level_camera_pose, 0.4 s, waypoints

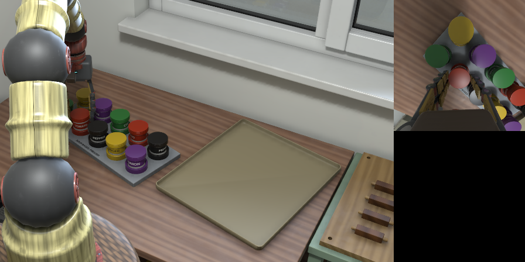R -324 1032 1447, -1 100 -1, 100 1 8, 57. Base. Camera 1117, 1 60 80, 100 -2 0
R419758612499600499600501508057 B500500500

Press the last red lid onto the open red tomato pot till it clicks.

R419764610499600499600501508048
